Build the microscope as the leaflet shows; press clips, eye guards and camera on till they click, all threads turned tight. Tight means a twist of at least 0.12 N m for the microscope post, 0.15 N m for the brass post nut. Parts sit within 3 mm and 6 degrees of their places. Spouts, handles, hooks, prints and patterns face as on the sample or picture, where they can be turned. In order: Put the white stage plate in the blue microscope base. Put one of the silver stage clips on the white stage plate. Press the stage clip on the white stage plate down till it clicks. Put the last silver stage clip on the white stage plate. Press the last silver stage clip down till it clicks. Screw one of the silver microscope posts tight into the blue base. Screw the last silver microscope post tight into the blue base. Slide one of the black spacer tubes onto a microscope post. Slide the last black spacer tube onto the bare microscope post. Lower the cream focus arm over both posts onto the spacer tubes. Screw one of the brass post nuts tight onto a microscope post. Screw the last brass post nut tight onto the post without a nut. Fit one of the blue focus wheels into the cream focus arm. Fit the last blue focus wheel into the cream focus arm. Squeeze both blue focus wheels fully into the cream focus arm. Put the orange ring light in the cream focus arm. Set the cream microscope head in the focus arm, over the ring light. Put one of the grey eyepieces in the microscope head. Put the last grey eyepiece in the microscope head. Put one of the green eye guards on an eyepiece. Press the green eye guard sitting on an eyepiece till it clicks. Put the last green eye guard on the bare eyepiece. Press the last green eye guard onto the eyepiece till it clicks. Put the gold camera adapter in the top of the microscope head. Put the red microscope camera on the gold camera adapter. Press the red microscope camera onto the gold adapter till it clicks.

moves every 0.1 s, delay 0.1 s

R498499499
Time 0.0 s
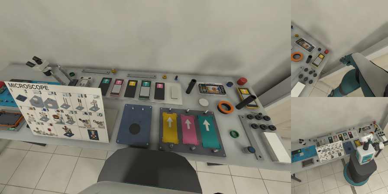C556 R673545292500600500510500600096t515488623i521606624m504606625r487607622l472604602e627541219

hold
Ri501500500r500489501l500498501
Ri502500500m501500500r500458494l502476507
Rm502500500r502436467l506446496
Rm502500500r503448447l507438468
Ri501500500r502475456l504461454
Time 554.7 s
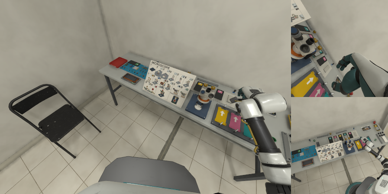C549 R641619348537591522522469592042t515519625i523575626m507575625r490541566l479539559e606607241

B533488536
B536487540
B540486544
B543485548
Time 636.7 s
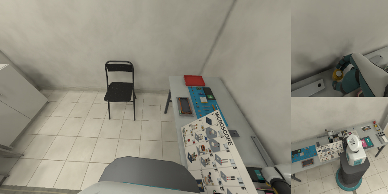C549 R690686255526594522565500424034t515522624i524572625m506571626r490540566l479539559e607604215

Rt500504500i500495500m500494500
Rt500499500i500495500m500499499
Rt500499500i500495500
Ri500495500
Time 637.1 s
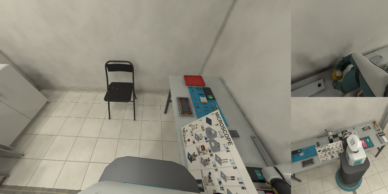C549 R690686255526594522565500424030t515522625i524567625m506568626r490540566l479539559e607604215

Rt501506499i499500500m500497500r500500499
Rt501510498i499500499m500496499r500500497l500500498
hold
Rt500507499i500497499r500500497l500500497
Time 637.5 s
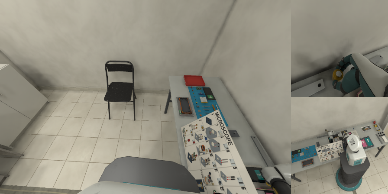C549 R690686255526594522565500424028t515524624i524567625m506567625r490540564l479539558e607604215

Rt500505499r500500497
Rm500496499l500500498
Rr500501498l500501498
hold
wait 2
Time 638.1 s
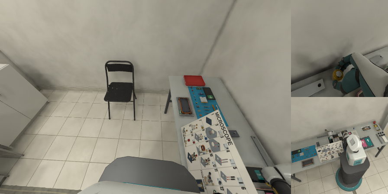C549 R690686255526594522565500424028t515523624i524566625m506567625r490541561l478540554e607604215

R499497500
hold
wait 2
R499491501
R499483501
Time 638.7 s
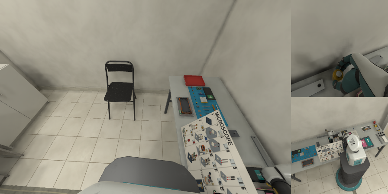C549 R690686255526594522565500424028t515523624i524566625m506567625r490541561l478540554e607604214

R499471502
R498462505500498500500
R494459519500494500500t500507499m500496499r499501499
R490461534499490500500t500508499r499501498l500500499
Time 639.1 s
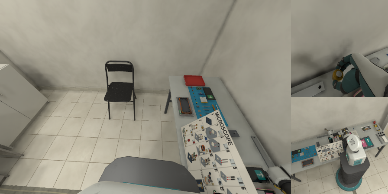C549 R690675256526594523566500425028t515523624i524566625m506567625r490541561l478540554e615589209

R488465546499487500500m500495499
R487467551499485500500r500501498l500501498
R487468552500484500500m500495498
R487468552500484500500
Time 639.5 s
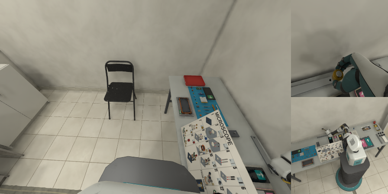C549 R686663273522594526578499437028t515524625i524567625m506567626r490542558l478541553e620581213

R488468551500484500500
R487468551500485500500
R487468551500485499500
R487468551500485499500
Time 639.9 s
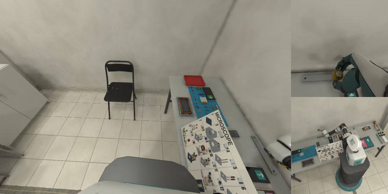C549 R681651293516594530589499455028t515524625i524567625m506567625r490542558l478541552e620584218

R487469551500484499500
R487469551500484500500
R487469551500484500500
R488469551500485499500
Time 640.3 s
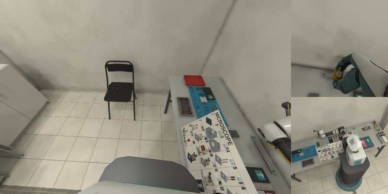C549 R676640312510594533597499474028t515524625i524567625m506567625r490542558l478541552e615595229

R488469552500485499500
R487469552500485499500
R487468552500484499500
R487468551500484499500
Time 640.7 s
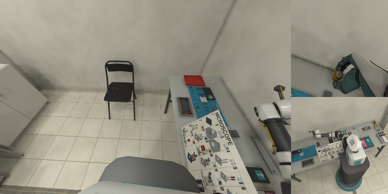C549 R672629332504594534600498494028t515524625i524567625m506567625r490542558l478541552e609601248

R488468551500484499500
R487468551500485500500
R488470548500486500500
R489472543500487499500
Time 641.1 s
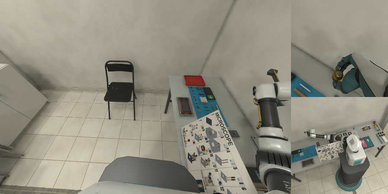C549 R667617351497594533599498514028t515524625i524567625m506567625r490542558l478541552e602598269

R491478533500489499500
R493483523501493499500
R496490511501496500500
hold
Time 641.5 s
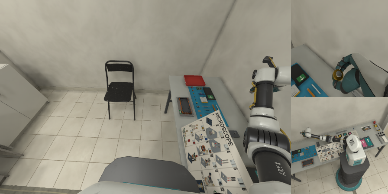C549 R664610364493594532596497527028t515524625i524567625m506567625r490542558l478541552e598592279

hold
hold
hold
Rt501508498m500495498r500500499
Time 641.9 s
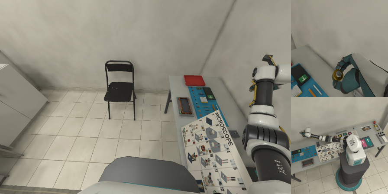C549 R664610364493594533596498528028t515524625i524567625m506567625r490542558l478541552e598592279

R498498498
R498498497
hold
hold
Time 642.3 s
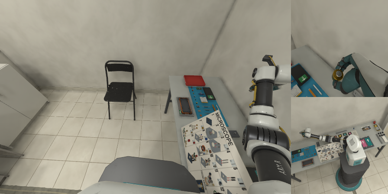C549 R664610364493594533596498528028t515524624i524567625m506566625r490542557l478541552e598592279

hold
hold
B497503498
B493507495
B487512491
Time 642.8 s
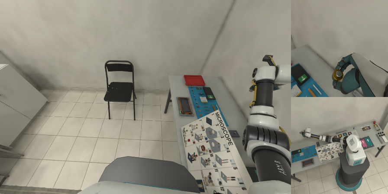C550 R664611363493594533596498528028t515524624i524567625m506567625r490542557l478541552e597592277

B482517487
B476522483
B472527480
B468531477
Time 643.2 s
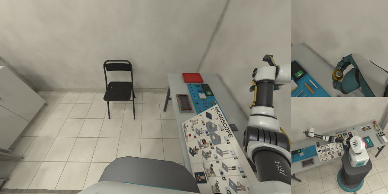C550 R663610363493594533596498528028t515524624i524567625m506567625r490542557l478541552e599592279

B464535474
Rt501507499 B460538472
Rt501505500i499498500m500496499r500500501l501500501 B458541470
Rl501499501 B456544468
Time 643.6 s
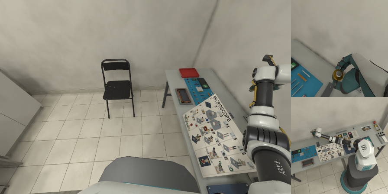C549 R664610363493594533596498528028t515523624i524567625m506566625r490542557l478541552e599592281

Rt500506499r500499502 B453546466
Rl500499501 B452547465
B451548464
B452548464
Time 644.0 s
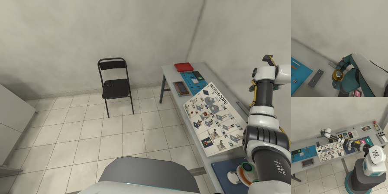C549 R664610364493594533596498528028t515523625i524567626m506566625r490541559l478540554e598592279

B452548465
B453547466
B454545467
B456543468
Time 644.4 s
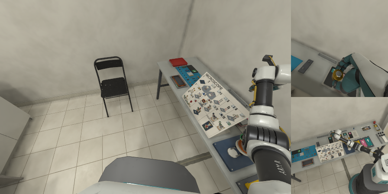C549 R664610364493594533596498528028t515523625i524567626m506566625r490541559l478540554e598592279

B459540470
B462537473
B466533476
B470529478
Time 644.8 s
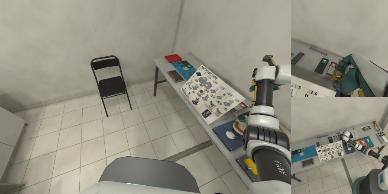C549 R664610364493594533596498528028t515523625i524567626m506566625r490541559l478540554e599592279

B475524481
B479519485
B484515489
B490510493
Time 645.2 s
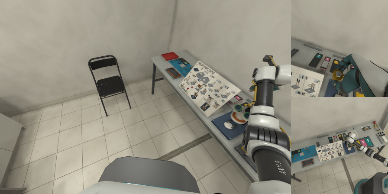C549 R665610364493594533596498528028t515523625i524567626m506566625r490541559l478540554e599592279

hold
R499499502
hold
Rt499506499
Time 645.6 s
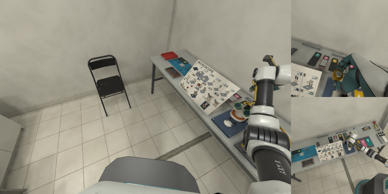C549 R665610364493594533596498528028t515523625i524567626m506566625r490541559l478540554e598592279

hold
R496495497500500499500
R497496497
hold
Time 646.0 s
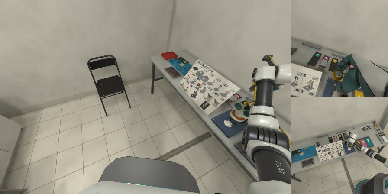C549 R664610364493594533596497528028t514523625i524567626m506567625r490541559l478540554e598592279

hold
hold
hold
R498502488500499500500
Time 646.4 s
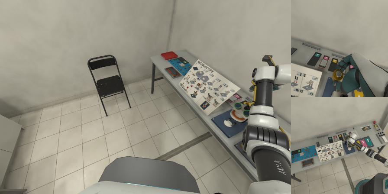C549 R664610364493594533596497528028t514523625i524567626m506567625r490541559l478540554e598592279

R497507476499498499500t500510498i500497499m500494498
R497514463499498499500t501511498i500496499r500501498l500501499
R496516460499497499500t501512498m500493498l501501498
R496520465498497499500i500496499r500501498
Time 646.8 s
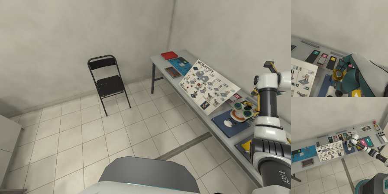C549 R664615353494595531595496530027t514524625i524566625m506567625r490542558l478541553e604599263

R496521476t501513497i499495499m500492497r500501498l500501498
R497521488t501512498
R498517495t501511498i499496499m500493497
R499509499
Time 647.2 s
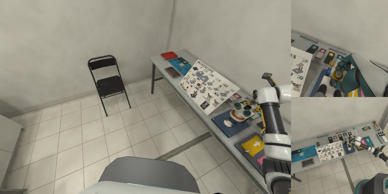C549 R663623347494595530595496532027t514524625i524566625m506566625r490543556l478542551e606601254

R499503499
hold
hold
hold
R499498499500500501500
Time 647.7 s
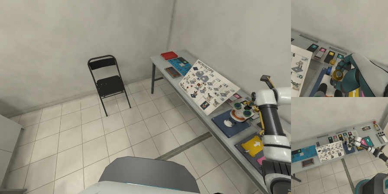C549 R663625346494595530595496532027t514524625i524566625m506566625r490543556l478542551e606602254

R499499499499501502500
R499500499498501502500
R498502499
R499503499
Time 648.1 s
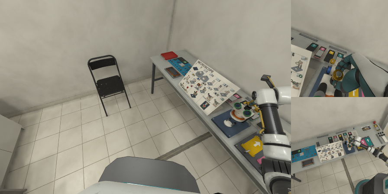C549 R663626346492596528595499531027t514524625i524566625m506566625r490543556l478542551e606601255

R499503499
R499503499
R499504499
R499504499
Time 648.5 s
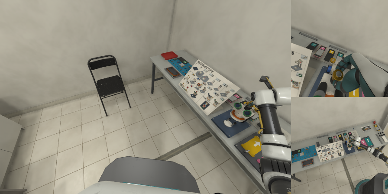C549 R663628346492596528595499531027t515524625i524566625m506566625r490543556l478542551e605602255

R499504499
R499503499
R499504499
R499503499
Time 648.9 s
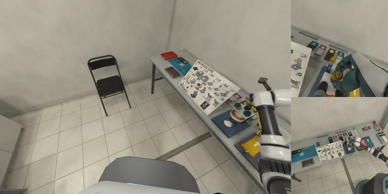C549 R663630346492596528595499531027t515524625i524566625m506566625r490543556l478542551e605603255

R499504499
R499502499
R498501499
hold
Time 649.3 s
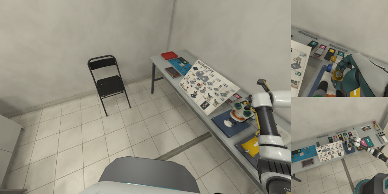C549 R663632346492596528595499531027t515524625i524566625m506566625r490543556l478542551e604603255

hold
hold
Rt501506499i500498500m500496499
Rt500499500i500499500m500499500
Rt500498500i500502500m500502500
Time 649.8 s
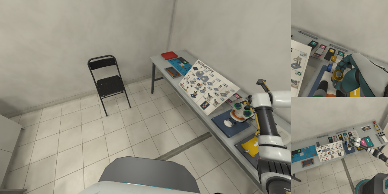C549 R663632346492596528595499531028t515523625i524566626m507567625r490543556l478542551e604603255

Rt500496500i500504500m500504500
Rt500492500i500510500m500510500r500499502l500499501
Rt500494500m500509500r500498504l500500503
Rt500497500m500506500r500499503l500499504
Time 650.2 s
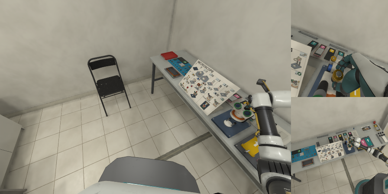C549 R663632346492596528595499531044t514516625i524575626m507575626r490542558l478541552e604603255

Rt501501500m500501500r500499506l501498506
hold
Rr500499505l500500503
Rr500500502l500500502
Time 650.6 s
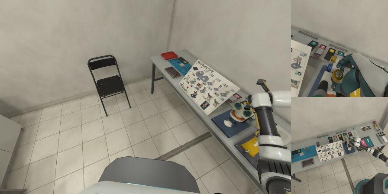C549 R663632346492596528595499531044t515517625i524577626m507576626r490541564l478539558e604603255

Rr500500502
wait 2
R499486500
R498474500
R498468500
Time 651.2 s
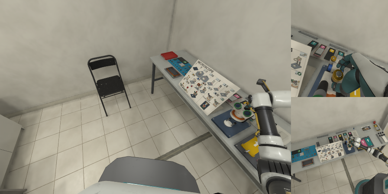C549 R663631346492596528595499531044t515517625i524577626m507576626r490541566l478539559e605603255

R498473499
R499483499
hold
hold
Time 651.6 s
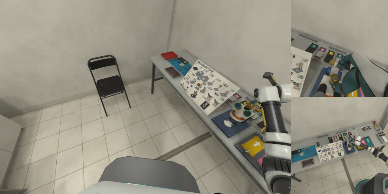C549 R663621346492596528595499531044t515517625i524577626m507576626r490541566l478539559e607600256

hold
R503505489501506500500t500493500i499507500m500508500
R508512477501511500500
R513520466501517500500
R516522461501519500500i500502500
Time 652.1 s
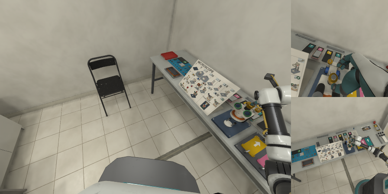C549 R665625341494595530597499522056t515512625i523582626m507583626r490541566l478539559e609600248

R517525458501521500500
R517525458501521500500
R517525459501521500500
R517525459501521500500
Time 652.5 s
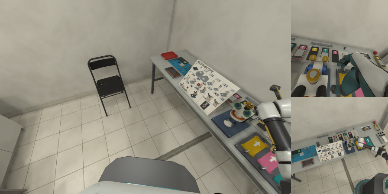C549 R671633328502595531600499499058t515510625i523583626m507584625r490541566l478539559e611600239

R518525459501521500500
R517526460501521501500
R517525459501521500500
R517525459500521500500
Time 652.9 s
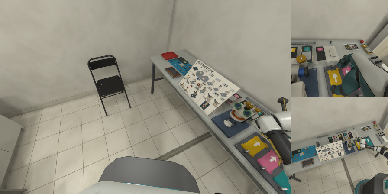C549 R680645311511594531595500468058t515510625i523583626m507584625r490541566l478539559e613598230

R517525459500521500500
R516525461501520500500
R516523463501519500500
R514521466500517500500
